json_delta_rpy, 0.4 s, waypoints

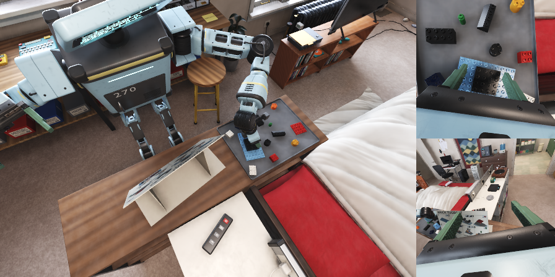R 387 -300 490, 86 39 -34, 42 -91 2, 110. L 484 414 61, 12 42 -90, 96 -27 0, 79. Base. Camera 775 -24 896, -42 24 -87, 48 88 1

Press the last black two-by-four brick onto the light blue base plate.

{"right": {"position": {"x": -0.2, "y": 0.5, "z": 0.0}}, "left": {"position": {"x": -64.9, "y": 44.8, "z": 24.7}, "rotation": {"roll": -1.0, "pitch": 0.7, "yaw": 8.8}}}
